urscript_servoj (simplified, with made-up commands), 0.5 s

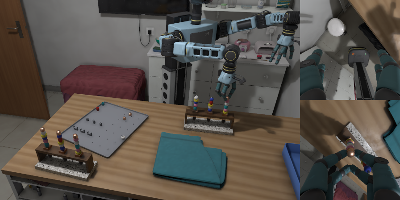R joints 107 39 -101 72 -78 93 -63, 567 -252 1043, 0 0 -100, 8 -100 0, 9, tips 19 -11 130, 19 14 131, -19 5 127, -19 -5 127. L joints 113 27 -95 63 -74 104 -54, 562 185 1139, 0 0 -100, 0 -100 0, 112, tips 19 66 131, 19 -66 131, -19 -66 131, -19 66 131. Torso joints 691. Base. Camera 1245 -1132 1657, -72 47 -52, 55 84 0
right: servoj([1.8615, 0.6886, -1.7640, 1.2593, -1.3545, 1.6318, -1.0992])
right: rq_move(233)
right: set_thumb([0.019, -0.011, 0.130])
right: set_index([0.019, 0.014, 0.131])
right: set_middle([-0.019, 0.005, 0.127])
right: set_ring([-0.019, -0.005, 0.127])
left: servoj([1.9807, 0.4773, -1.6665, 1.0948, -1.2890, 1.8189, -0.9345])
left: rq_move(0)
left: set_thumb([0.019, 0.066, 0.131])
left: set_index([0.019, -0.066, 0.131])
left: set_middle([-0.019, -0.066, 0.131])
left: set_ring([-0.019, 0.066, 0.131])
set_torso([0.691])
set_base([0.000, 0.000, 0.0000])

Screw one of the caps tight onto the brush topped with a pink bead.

right: servoj([1.8905, 0.6413, -1.8168, 1.2326, -1.3121, 1.6062, -0.3334])
right: rq_move(255)
right: set_thumb([0.019, 0.016, 0.114])
right: set_index([0.020, -0.028, 0.100])
right: set_middle([-0.019, -0.027, 0.102])
right: set_ring([-0.019, 0.026, 0.103])
set_base([0.000, 0.000, 0.0001])
